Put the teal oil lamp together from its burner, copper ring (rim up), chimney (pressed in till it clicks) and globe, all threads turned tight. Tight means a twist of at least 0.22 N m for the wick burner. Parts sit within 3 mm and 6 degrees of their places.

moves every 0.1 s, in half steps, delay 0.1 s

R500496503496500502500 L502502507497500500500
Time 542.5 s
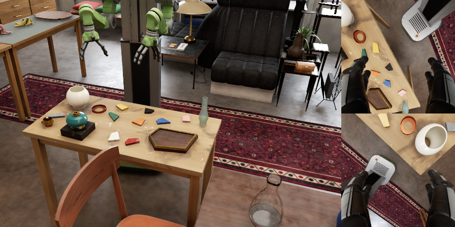C531 R387669698508599490409503458126t518426647i518574647m482574647r482426647e400640781 L469668680483599498573514567126t518574647i518426647m482426647r482574647e495640757

B503503502
B511511507
L503502503 B522521515
L511508497501500501500 B532530522
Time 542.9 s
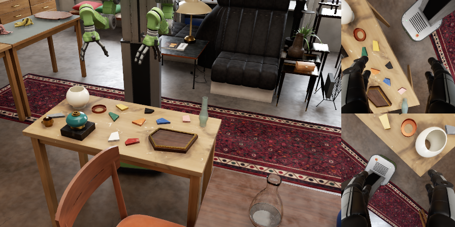C531 R391671695509599491410504456126t518426647i518574647m482574647r482426647e403640774 L473669678484599497572514568126t518574647i518426647m482426647r482574647e499641752

R518502486 L517514491 B538537527
R523512483504500501500 L522514485 B542541529
L525512482 B542541530
R519504488 B539537528
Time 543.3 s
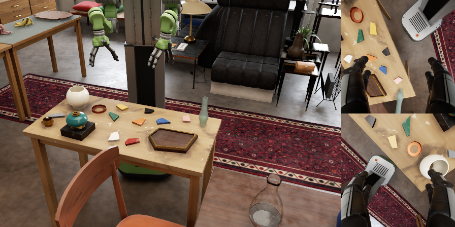C531 R413672670510599493414505449126t518426647i518574647m482574647r482426647e417641747 L496670660484599497566513574126t518574647i518426647m482426647r482574647e515641734

R510498501 L508502500 B532531523
B522522517
B509511507
hold
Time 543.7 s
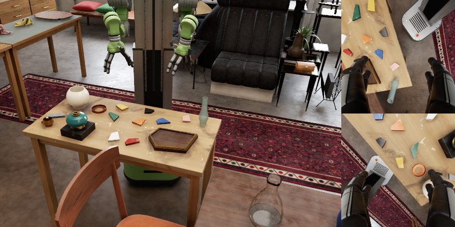C531 R432671656509599494417504444126t518426647i518574647m482574647r482426647e427640733 L514670650483598496561514578126t518574647i518426647m482426647r482574647e525640725

hold
R493506493
hold
hold
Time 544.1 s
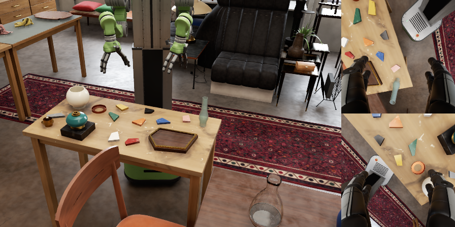C531 R425672658511599494417505445126t518426647i518574647m482574647r482426647e427640734 L508670651485599496563513577126t518574647i518426647m482426647r482574647e525640725

hold
hold
hold
hold
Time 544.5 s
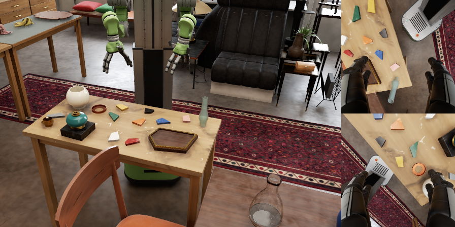C531 R428672657509599494417504445126t518426647i518574647m482574647r482426647e427640733 L511670650484599496562513577126t518574647i518426647m482426647r482574647e525640725

hold
R506506503e501508484 L503508503e499506483
R507520501e499522486 L507522501e499522486
R504538501e501538487 L506538503e499538486
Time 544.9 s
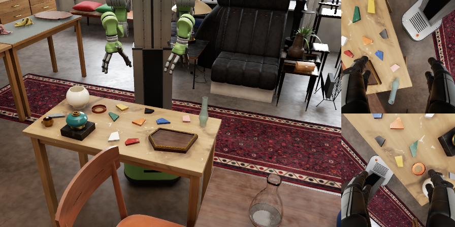C531 R428674657510599493417504445126t518426647i518574647m482574647r482426647e427642733 L511672651484599496562513577126t518574647i518426647m482426647r482574647e525642725

R503550503e502548489 L503550503e499550486
R502554504e501554490 L500556503e499554486
R502554504e501554487 L502554504e499552486
R502546504e501548487 L502546504e499546486
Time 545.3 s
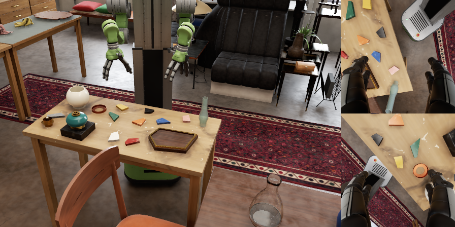C531 R428685657510599494417504445126t518426647i518574647m482574647r482426647e427653733 L511683650484599496562513577126t518574647i518426647m482426647r482574647e525653725

R503532503e501536484 L503534503e499536483
R503516503e499520486 L503516503e501520484
Re501506487 Le499504486
hold
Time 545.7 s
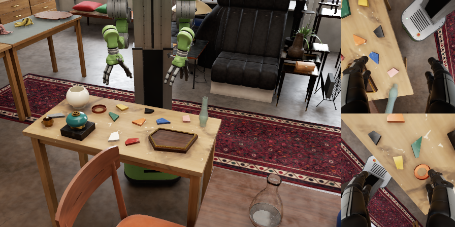C531 R428689657510599493417504445126t518426647i518574647m482574647r482426647e427658733 L511687650484599496562513577126t518574647i518426647m482426647r482574647e525658725

Re501502487 Le499502486
hold
hold
R504510504e501510487 L503510503e499508486
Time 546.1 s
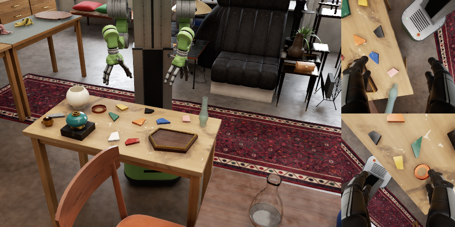C531 R428689657510599493417504445126t518426647i518574647m482574647r482426647e427658733 L511687650484599496562513577126t518574647i518426647m482426647r482574647e525658725

R504524504e501524490 L503526503e499524489
R503540503e501538490 L504542504e499540489
R503546503e501544487 L503546503e499546489
R503548503e501546487 L502546504e499546486
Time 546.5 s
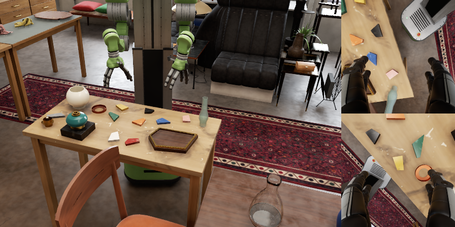C531 R428696657510599494417504445126t518426647i518574647m482574647r482426647e427662733 L511694650484599496562513577126t518574647i518426647m482426647r482574647e525663725

R503544503e501546487 L502544504e498544487
R503544503e501546487 L503546503e498544487
R503536503e501540487 L503538503e499538486
R503524503e501526487 L503524503e499526486
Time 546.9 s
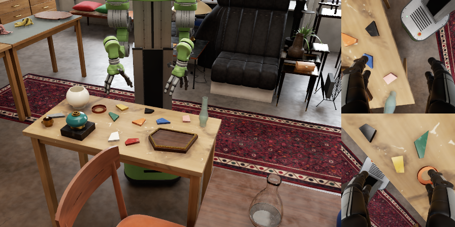C531 R428706657510599494417505445126t518426647i518574647m482574647r482426647e427674733 L511704650484599496562513577126t518574647i518426647m482426647r482574647e525674725

Re501512487 Le499512486
R502502504
hold
hold
hold
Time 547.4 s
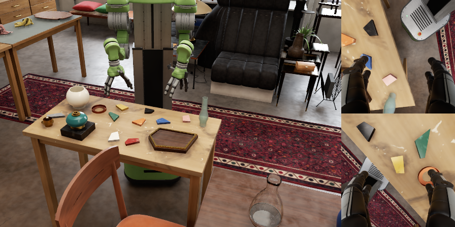C531 R428707657510599493417504445126t518426647i518574647m482574647r482426647e427675733 L511705650484599496562513577126t518574647i518426647m482426647r482574647e525676725

R502496489494496503500t500505500i500495500m500495500r500505500
R501492472489494506500t500511500i500489500m500489500r500511500e498518463
R502484448482488511500t500511500i500489500m500489500r500511500
R499478429477484514500t500509499i500489499m500489499r500511499
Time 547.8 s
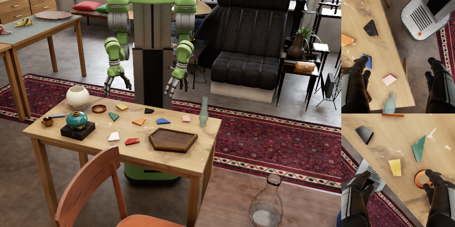C531 R428705650506599487420497441111t518436647i518564647m482564647r482436647e427678728 L511705651484599496562513577126t518574647i518426647m482426647r482574647e525676725

R493474421474480517500t500507500i500489500m500489500r500511500
R488474421477476517500t500505500i500489500m500489500r500511500
R481470426481472518500t500506500i500488500m500488500r500512500
R474470433484472518500t500507500i500489500m500489500r500511500
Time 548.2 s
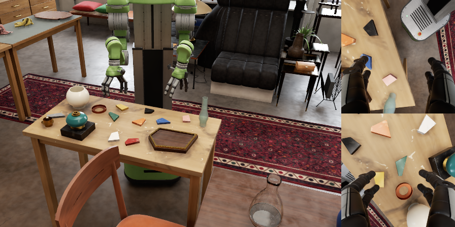C531 R425699633498596471433478430090t518444647i518550647m482550647r482450647e427681716 L511705650484599496562513577126t518574647i518426647m482426647r482574647e525676725

R467472441488470519500t500508500i500489500m500489500r500511500
R463472448491470519500t500508500i500488500m500488500r500512500
R459472455494470519500t500509500i500489500m500489500r500511500
R458474460497470519500t500509500i500495500m500495500r500505500
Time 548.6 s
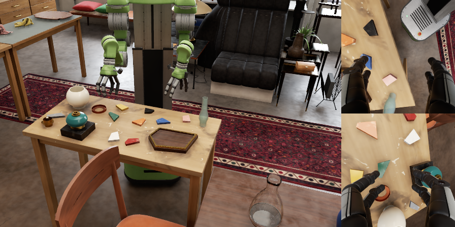C531 R416693620493593465453465419065t518455647i518536647m482536647r482464647e426679707 L511705650484599496562513577126t518574647i518426647m482426647r482574647e525676725

R456474463497470519500t500509500i500496500m500496500r500504500
R453476466498470517500i500499500m500499500r500501500
R452478470500468518500t500506499i500487498m500487498r500513498
R448480472501468517500t500502500i500499500m500499500r500501500e480478466
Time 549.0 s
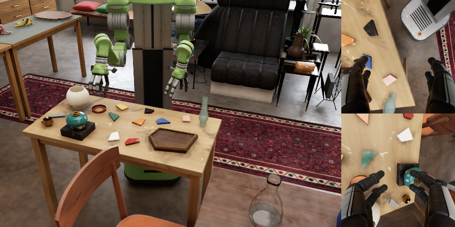C531 R406688612489592462478460411051t518464647i518531647m482531647r482469647e423675699 L511705650484599496562513577126t518574647i518426647m482426647r482574647e525676725

R444484476502468513500t500504499i500497499m500497499r500503499
R441488479505466512500t500502501i500505501m500505501r500495501
R440494480505466512500t500502500
R437494483508468512500
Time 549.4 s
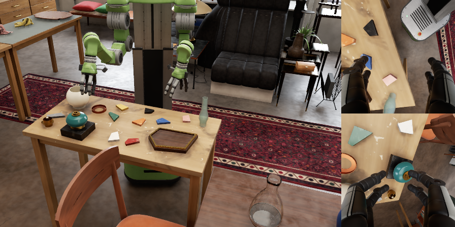C531 R393686606490592462505463407048t518467647i518531647m482531647r482469647e418669693 L511705650484599496562514577126t518574647i518426647m482426647r482574647e525675725

R437498489512468511500i500501500m500501500r500499500
R437500492513468509500
R436504493513468509500
R432506495515468511500
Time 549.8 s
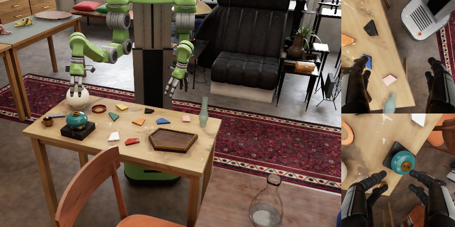C531 R379686603492595470530473408048t518468646i518532647m482532647r482468647e411663686 L511705650484599496562513577126t518574647i518426647m482426647r482574647e525675725

R432512498515468511500
R432518498515468511500
R431526499515468508500
R429534501514468505500
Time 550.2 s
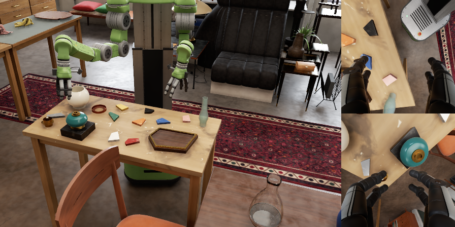C531 R363690602493598479552486416048t518468646i518532647m482532647r482468647e403657680 L511705650484599496562513577126t518574647i518426647m482426647r482574647e525675725

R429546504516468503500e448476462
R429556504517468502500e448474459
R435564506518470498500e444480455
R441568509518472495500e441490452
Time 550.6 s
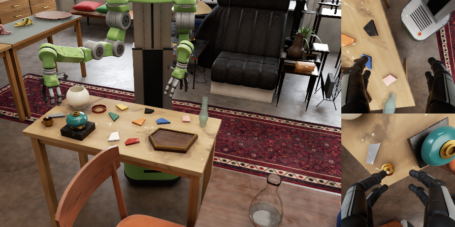C531 R348702602497600491571496430048t518468646i518532647m482532647r482468647e393652673 L511705650484599496562513577126t518574647i518426647m482426647r482574647e525675725

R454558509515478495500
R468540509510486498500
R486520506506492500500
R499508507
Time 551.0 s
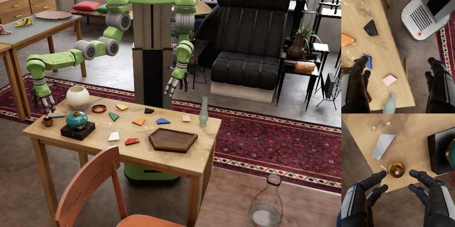C531 R339711603501600500579499439048t518468646i518532647m482532647r482468647e386650668 L511705650484599496562513577126t518574647i518426647m482426647r482574647e525676725

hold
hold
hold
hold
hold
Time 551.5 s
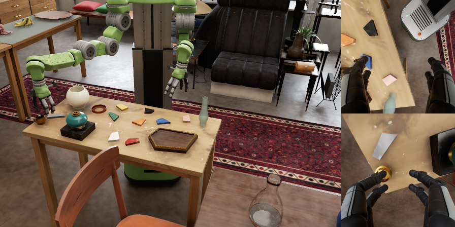C531 R339712603501600500579500439048t518468646i518532647m482532647r482468647e386650668 L511705650484599496562513577126t518574647i518426647m482426647r482574647e525675725

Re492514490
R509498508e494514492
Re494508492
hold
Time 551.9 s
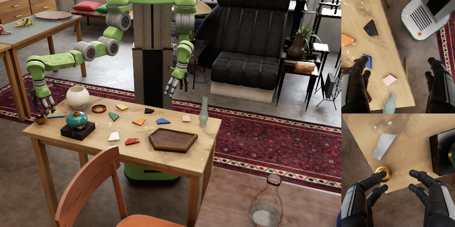C531 R340712604501600500579500439048t518468646i518532647m482532647r482468647e386653668 L511705650484599496562513577126t518574647i518426647m482426647r482574647e525676725

hold
hold
R496498510500496500500 L502500504493544499500
R487498515500490500500 L502500504484590497500e501492490
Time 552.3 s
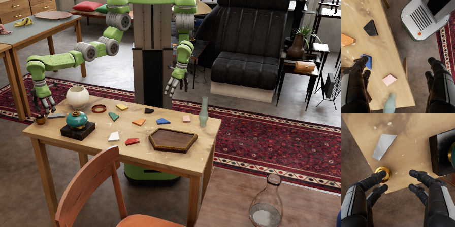C531 R339712604501600500580500439048t518468646i518532647m482532647r482468647e386652668 L511705650484599496571514569126t518574647i518426647m482426647r482574647e525675725

R471496523499482501500 L502502504483608495500e501496487
R460496526499476501500e469492496 L503502503483608495500e499502483
R463498526500476500500e468496493 L503502503481608497500
R471498523500480500500e473496491 L503502503481608497500
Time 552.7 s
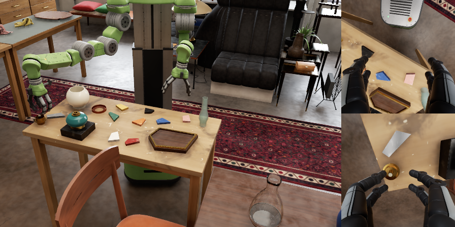C531 R331712608500600500588500452048t518468646i518532647m482532647r482468647e382652669 L511705650484599496599516494126t518574647i518426647m482426647r482574647e525674726

R487496515e483492492 L503500503483608495500e499502483
R498498509500496503500 L502502504483608495500
L503502503483610495500
R504496504 L503500503483610495500
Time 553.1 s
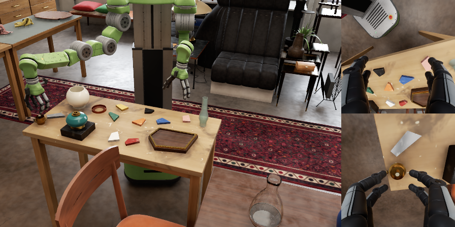C531 R329711609500600500590500457048t518468646i518532647m482532647r482468647e380651669 L511705650484599496564507423126t518574647i518426647m482426647r482574647e525674725

L503500503481608497500
L502500504481608497500
L502500504483608495500
L503500503483604495500
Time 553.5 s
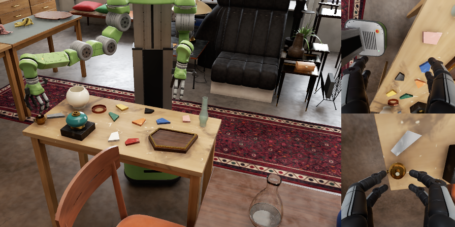C531 R329711609500600500590500457048t518468646i518532647m482532647r482468647e380651669 L511705650484599496489494401126t518574647i518426647m482426647r482574647e525674725

L505498488488568492500
L507492474492528488500
L507484450492512482500
L509480430489512474500
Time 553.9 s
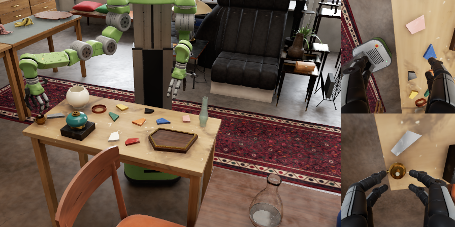C531 R329711609500600500590500457048t518468646i518532647m482532647r482468647e380651669 L512703644492599494456491410126t518574647i518426647m482426647r482574647e525673719

L513476420487514470500
L514472419484516470500
L519470420483516471500
L524470422481516470500
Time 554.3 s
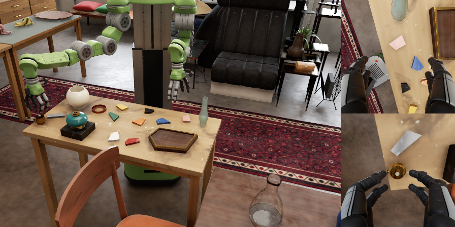C531 R329711609499600500590501457048t518468646i518532647m482532647r482468647e381651669 L515698628510598486446494416126t518574647i518426647m482426647r482574647e522671709

L532468426479514470500
L536466430480514471500
L542464436479516473500
L545462444477516471500
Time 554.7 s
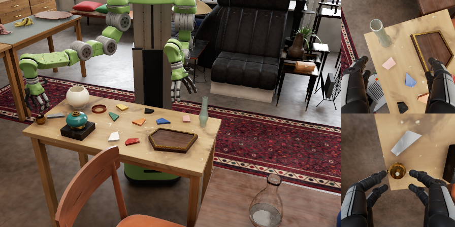C531 R329711609499600500590501457048t518468646i518532647m482532647r482468647e381651670 L523690610530590470434496425126t518574647i518426647m482426647r482574647e519670697

L552458463476516473500
L560454484475516474500
L567452504475516474500
L570448518475516474500
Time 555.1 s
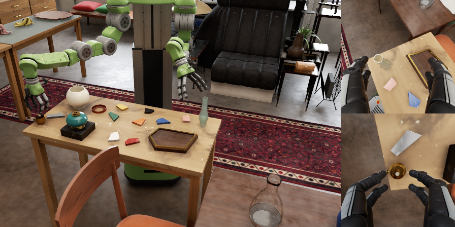C531 R329711609500600500590500457048t518468646i518532647m482532647r482468647e381651670 L535680604542576451425498434126t518574647i518426647m482426647r482574647e521674701

L572448522476514476500
L569452519476514479500
L555462514481510483500
L536476511488506489500
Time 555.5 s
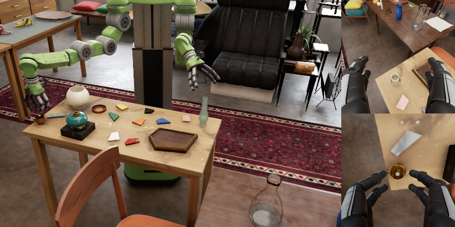C531 R329711609500600500590500457048t518468646i518532647m482532647r482468647e380651669 L548669607546560435419500442126t518574647i518426647m482426647r482574647e524679710

L519490506494504495500
L507498504
hold
hold
hold
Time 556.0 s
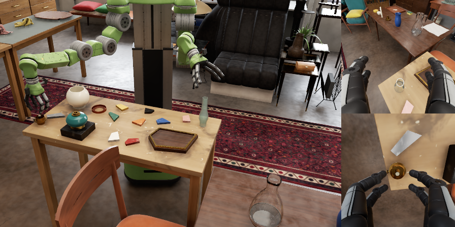C531 R329711609500600500590500457048t518468646i518532647m482532647r482468647e380651669 L550667608547557433418500443126t518574647i518426647m482426647r482574647e525680711

hold
L504504504
L506504505
L506504505
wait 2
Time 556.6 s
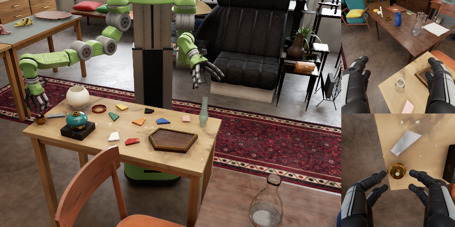C531 R329711609500600500590500457048t518468646i518532647m482532647r482468647e380651669 L550668608547557433418501443126t518574647i518426647m482426647r482574647e525680712

R505510507
R503524506
R503540506
R502550507
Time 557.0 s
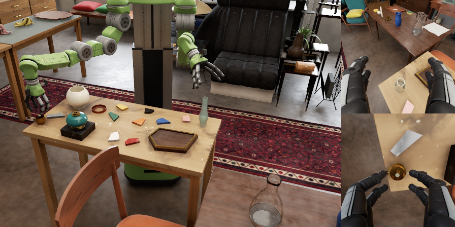C531 R329715609500600500590500457048t518468646i518532647m482532647r482468647e380654669 L550668608547557433418500443126t518574647i518426647m482426647r482574647e525680712

R503548508
R505534507
R506518505499500499500
R506506505
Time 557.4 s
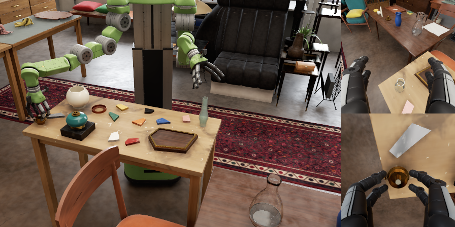C531 R328724609500600500590500457048t518468646i518532647m482532647r482468647e380657669 L550668608547557433418500443126t518574647i518426647m482426647r482574647e525680712

R505500507
hold
hold
hold
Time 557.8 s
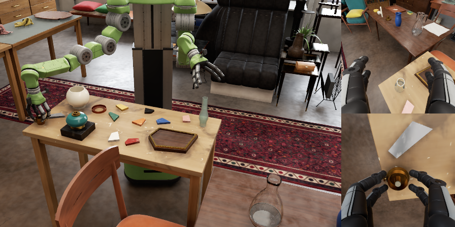C531 R328725609501600500590499457048t518468646i518532647m482532647r482468647e380657669 L550668608547557433418500443126t518574647i518426647m482426647r482574647e525680712

Rt500504500i500495500m500495500r500505500
R505500507
Rt500505500i500495500m500495500r500505500
Rt500504500i500495500m500495500r500505500
Rt500504500i500495500m500495500r500505500
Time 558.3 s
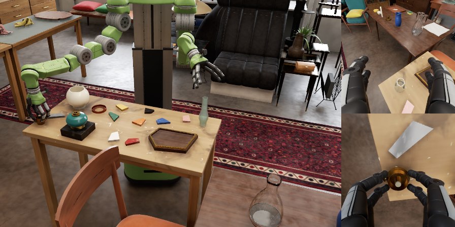C531 R328725609501600500590499457039t518472646i518527647m482527647r482473647e380657669 L550668608547557433418500443126t518574647i518426647m482426647r482574647e525680712

Rt500504500i500495500m500495500r500505500
Rt500504500i500495500m500495500r500505500
Rt500504500i500499500m500499500r500502500
Rt500503499i500493498m500494498r500506498
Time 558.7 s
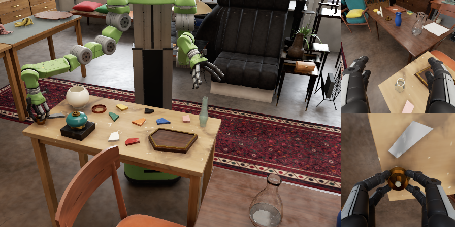C531 R328725609501600500590500457031t518477647i518524647m482524647r482477647e380657669 L550668608547557433418500443126t518574647i518426647m482426647r482574647e525680712

R507496507t500507498i500487496m500487496r500513496
R507486507t500511496i500481493m500482493r500518493
R506472505i500483494m500483494r500517494
R506452505m500485495
R510436504
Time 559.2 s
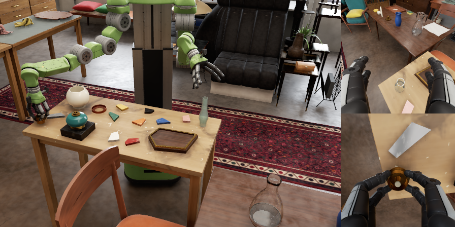C531 R328722609501600500590499457027t519478646i518521646m482521646r482478646e380655669 L550668608547557433418501443126t518574647i518426647m482426647r482574647e525680712

R520420499500498500500i500485495
R528408496
R535400491501498501500
R540398488501496501500
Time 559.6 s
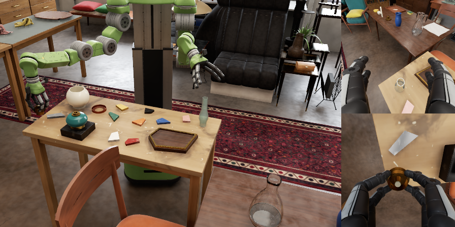C531 R332704607500600500591500458027t519478646i518521646m482521646r482478646e382648669 L550668608547557433418501443126t518574647i518426647m482426647r482574647e525680712

R547416483
R554440482
R574466475501498499500
R592486467500496500500
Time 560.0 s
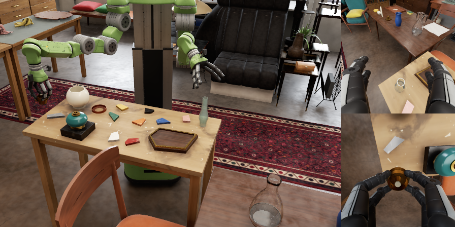C531 R342689602500600500591500459027t519478646i518521646m482521646r482478646e388641666 L550668608547557433418501443126t518574647i518426647m482426647r482574647e525680712

R604496465500496500500
R606494466
R593492471499498499500
R575496479
